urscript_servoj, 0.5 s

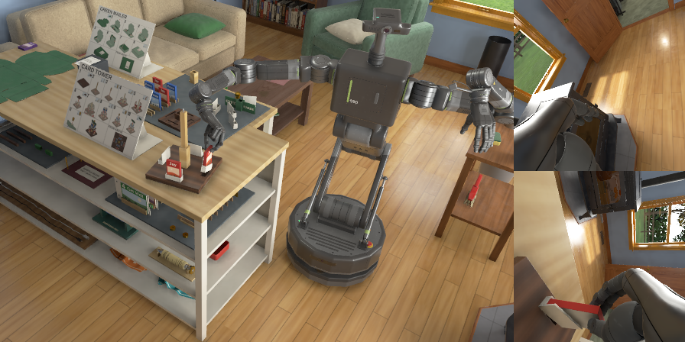R joints 78 69 -67 63 127 -68 -124, 574 -478 129, 66 0 -75, -7 100 -6, 7, tips 15 36 125, 24 58 125, 7 59 126, -10 43 56, -22 42 51. L joints 112 101 -59 135 88 -108 57, 277 428 293, 0 0 -100, -86 -50 0, 96, tips 15 12 123, 21 -106 124, 4 -106 125, -13 -107 122, -28 -104 102. Torso joints 235. Base. Camera 1920 239 1183, -75 -28 -60, -40 91 7
servoj([1.3598, 1.2055, -1.1720, 1.1026, 2.2110, -1.1930, -2.1724]) # right
rq_move(235) # right
set_thumb([0.015, 0.036, 0.125]) # right
set_index([0.024, 0.058, 0.125]) # right
set_middle([0.007, 0.059, 0.126]) # right
set_ring([-0.010, 0.043, 0.056]) # right
set_little([-0.022, 0.042, 0.051]) # right
servoj([1.9496, 1.7602, -1.0265, 2.3531, 1.5319, -1.8832, 1.0036]) # left
rq_move(0) # left
set_thumb([0.015, 0.012, 0.123]) # left
set_index([0.021, -0.106, 0.124]) # left
set_middle([0.004, -0.106, 0.125]) # left
set_ring([-0.013, -0.107, 0.122]) # left
set_little([-0.028, -0.104, 0.102]) # left
set_torso([0.235])
set_base([0.000, 0.000, 0.0000])

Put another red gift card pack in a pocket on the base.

servoj([1.3531, 1.2221, -1.1688, 1.1383, 2.2032, -1.1650, -2.1719]) # right
rq_move(255) # right
set_thumb([0.017, 0.049, 0.120]) # right
set_index([0.023, 0.052, 0.123]) # right
set_middle([0.006, 0.052, 0.123]) # right
set_ring([-0.010, 0.044, 0.056]) # right
set_little([-0.021, 0.041, 0.052]) # right
set_base([0.000, 0.000, -0.0002])
